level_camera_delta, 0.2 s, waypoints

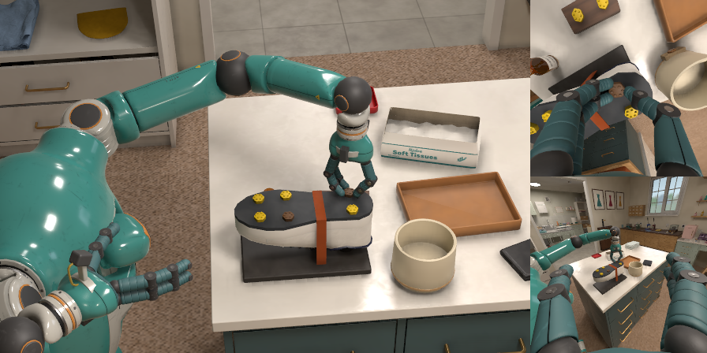R -212 914 918, 64 7 77, 77 -1 -64, 126, tips 0 -75 146, 12 74 147, -12 74 147. L 127 1203 1374, 0 100 0, 88 0 -47, 14, tips 0 16 146, 12 -15 147, -12 -15 147. Base. Camera 1364, -3 65 76, 100 4 0

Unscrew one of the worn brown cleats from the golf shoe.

R500500500 L500499501500446500487t500487495i500510496m500510496 B500500500
